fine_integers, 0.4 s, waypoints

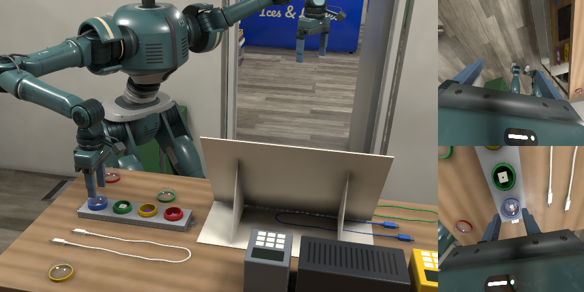R 396 -459 855, 0 0 -100, 56 -83 0, 45. L 500 290 1095, 0 0 -100, 0 -100 0, 110. Base. Camera 1386 -964 1492, -65 62 -43, 69 73 1
39647,-45929,85479,30009,9271,-79,4499,49956,28996,109496,-31415,-26,4,11000,0,0,0

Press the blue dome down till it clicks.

39629,-45909,85884,29991,9269,-49,5945,49959,29007,109489,-31414,-32,1,11000,11,8,-1
